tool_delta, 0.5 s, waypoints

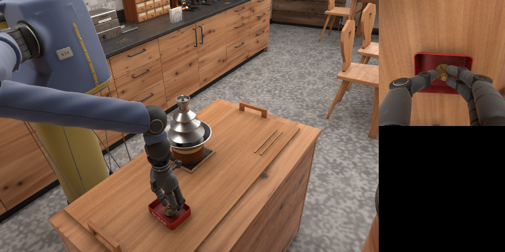R -140 806 714, 1 100 0, 71 -1 -70, 22, tips 0 -23 176, 15 21 178, -15 22 178. Base. Camera 863, -4 55 83, 100 8 0

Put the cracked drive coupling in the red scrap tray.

R496497421500500500545t500476500i500524500m500524500 B500500500
